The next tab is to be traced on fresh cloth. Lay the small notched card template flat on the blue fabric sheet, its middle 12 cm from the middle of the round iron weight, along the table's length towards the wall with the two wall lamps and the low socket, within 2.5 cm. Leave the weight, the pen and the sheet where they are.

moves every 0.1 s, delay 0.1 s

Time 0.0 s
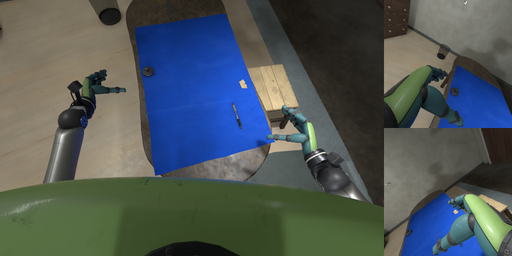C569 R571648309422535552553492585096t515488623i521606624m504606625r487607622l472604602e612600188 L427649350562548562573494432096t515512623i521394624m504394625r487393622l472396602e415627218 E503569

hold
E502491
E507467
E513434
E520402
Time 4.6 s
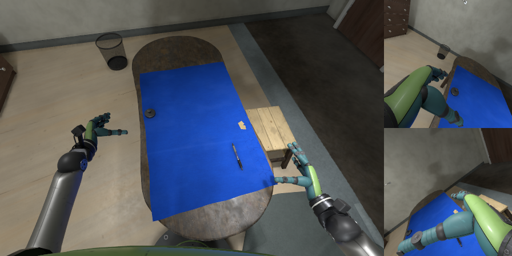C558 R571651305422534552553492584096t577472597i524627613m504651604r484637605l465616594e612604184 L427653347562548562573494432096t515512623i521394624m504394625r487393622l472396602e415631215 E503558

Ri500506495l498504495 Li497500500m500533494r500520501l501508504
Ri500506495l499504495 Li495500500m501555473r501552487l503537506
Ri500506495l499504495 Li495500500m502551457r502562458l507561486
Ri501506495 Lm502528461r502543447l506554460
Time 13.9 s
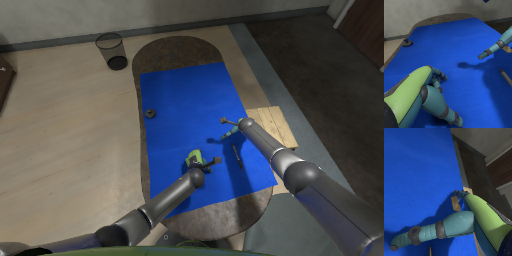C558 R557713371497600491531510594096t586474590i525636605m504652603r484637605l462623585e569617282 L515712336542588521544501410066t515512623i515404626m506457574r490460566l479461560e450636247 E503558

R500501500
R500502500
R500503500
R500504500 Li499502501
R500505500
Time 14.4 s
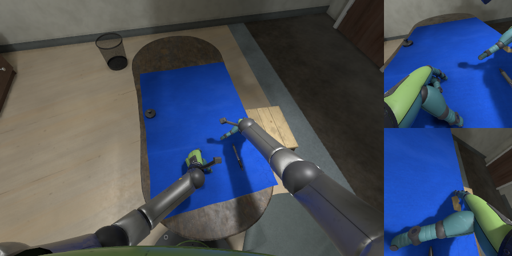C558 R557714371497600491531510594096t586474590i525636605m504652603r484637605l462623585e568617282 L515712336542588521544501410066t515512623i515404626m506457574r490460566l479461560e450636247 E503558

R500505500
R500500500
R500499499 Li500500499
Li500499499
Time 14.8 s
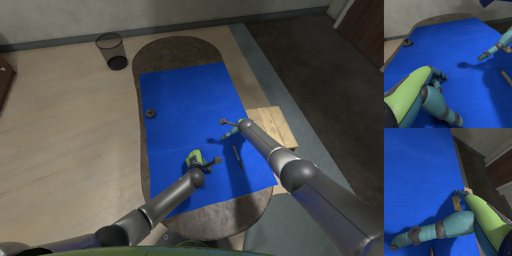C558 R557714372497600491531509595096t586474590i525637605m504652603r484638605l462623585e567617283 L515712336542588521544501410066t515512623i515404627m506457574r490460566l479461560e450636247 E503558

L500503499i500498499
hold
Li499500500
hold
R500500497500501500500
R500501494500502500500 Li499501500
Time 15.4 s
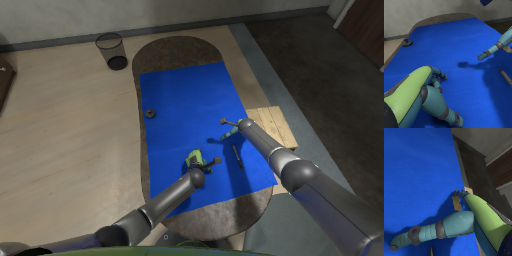C558 R557714372497600491531510594096t586474590i525637605m504652603r484637605l462623585e567617283 L515712336542588521544501410067t515512623i516403626m506457574r490460566l479461560e450636247 E503558

R500501490500504500500
R500501486500505500500 Li500502501
R499501483500506500500
R499501482499507500500 Li500502501
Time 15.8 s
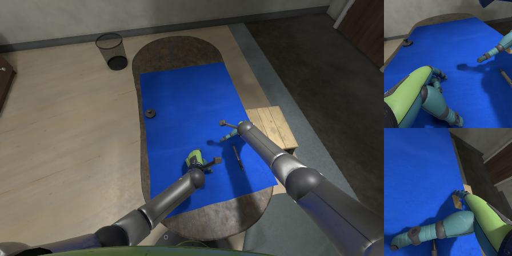C558 R557714367496600491536509593096t586474590i525637605m504652603r484638605l462623585e571620278 L515712336542588521544501410067t515512623i515403626m506457574r490460566l479461560e450636247 E503558

R498501482499507500500
R499501481500507500500 Li499501500
R499501481500507500500
R499501481499507500500 Li499500499
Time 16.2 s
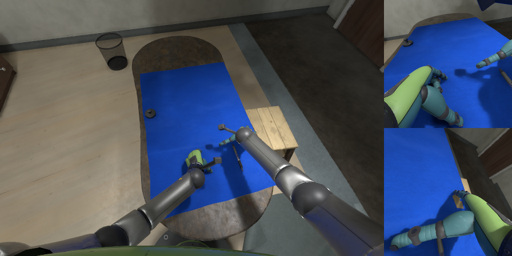C558 R556714359496600492546509588096t586474590i525637605m505653603r484638605l462623585e575624270 L515712336542588521544501410067t515512623i516403626m506457574r490460566l479461560e450636247 E503558

R500501482499506500500 Li499499499
R502502482499504500500
R502501482
R503501482 Li499501501
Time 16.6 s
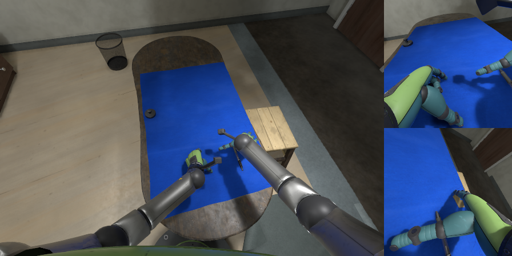C558 R556714352495600492553509584096t586474590i525637605m505653603r484638605l462623585e578627263 L515712336542588521544501410067t515512623i515402625m506457574r490460566l479461560e450636247 E503558

R503502485
R501501490e508500493
R501501494
Li500499499
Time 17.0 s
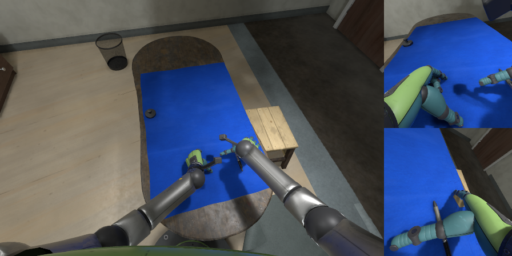C558 R557714345495600492554509584096t586474590i526637604m505653603r484638604l462623585e581629257 L515712336542588521544501410067t515512623i515403626m506457574r490460566l479461560e450636247 E503558

Li500498499
Li500497499
hold
hold
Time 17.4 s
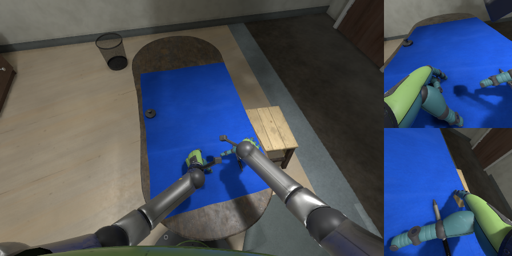C558 R557714345495600492554509584096t586474590i526637604m505653603r484638604l462623585e582629257 L515712336542588521544501410067t515512623i516402626m506457574r490460566l479461560e450636247 E503558

Li499498499
hold
hold
Li499499500
Li499500500
hold
Li499500500
Li499501500
hold
hold
Li499502500
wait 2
Li500504501
Li500505502
hold
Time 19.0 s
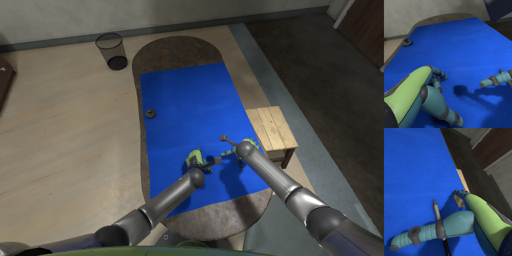C558 R557714345495600492554509584096t586474590i526637604m505653603r484638604l462623585e582629257 L515712336542588521544501410067t515512623i515402625m506457574r490460566l479461560e450636247 E503558

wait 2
Li499502500
Li499501500
Li499500499
Li499500499
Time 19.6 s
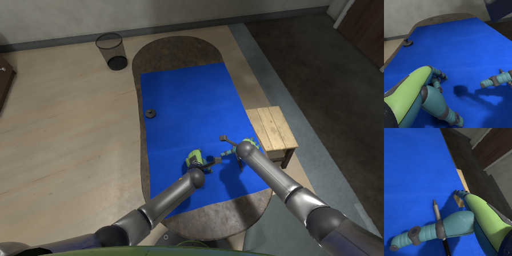C558 R557714345495600492554509584096t586474590i526637604m505653603r484638604l462623585e582629257 L515712336542588521544501410067t515512623i516403626m506457574r490460566l479461560e450636247 E503558

Li499499499
Li499500500
Li499502501
Li499503501
hold
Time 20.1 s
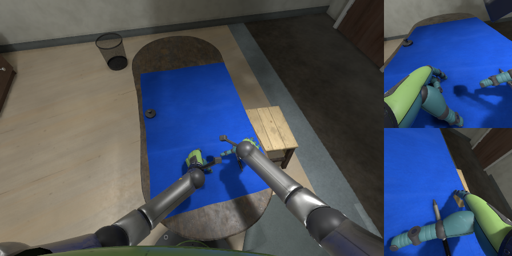C558 R557714345495600492554509584096t586474590i526637604m505653603r484638604l462623585e582629257 L515712336542588521544501410067t515512623i515402625m506457574r490460566l479461560e450636247 E503558

Li499502500
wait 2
R500498500
R500493500
R500485501 Li499503501
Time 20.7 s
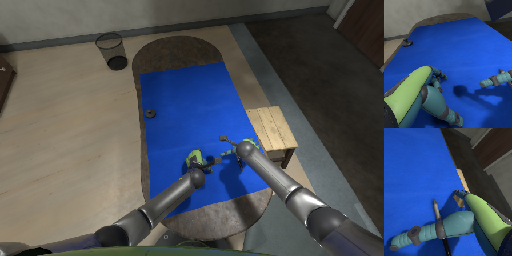C558 R557714344495600492554510584096t586474590i525637605m505652603r484638605l462623585e582629257 L515712336542588521544501410067t515512623i515403626m506457574r490460566l479461560e450636247 E503558

R500478501
R500477501
R500481500
R500488500
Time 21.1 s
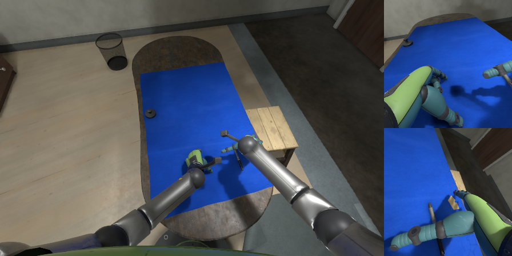C558 R557705345495600492554510584096t586474590i525636605m505652603r484637605l462623585e586628255 L515712336542588521544501410067t515512623i515403626m506457574r490460566l479461560e450636247 E503558

Li500502500
Li500501500
hold
Li499501500
Rt498500502i499499501m500498501
Rt485500513i496492506m499478516r500492506l500499501
Rt466504524i493481513m499431520r501455516l503482514
